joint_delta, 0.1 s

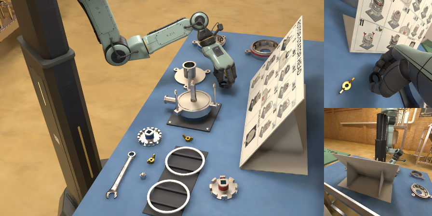R joints 22 4 102 -34 -90 64, 471 -275 36, 0 0 -100, -2 -100 0, 32, tips 20 30 148, 31 79 150, 8 81 150, -13 49 72. Torso joints 700. Base. Camera -520 -1422 1110, 40 67 -62, 81 -57 -9

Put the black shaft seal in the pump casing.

R508504563500449456485t501511498i499496499m500495498r500501498 B500500500
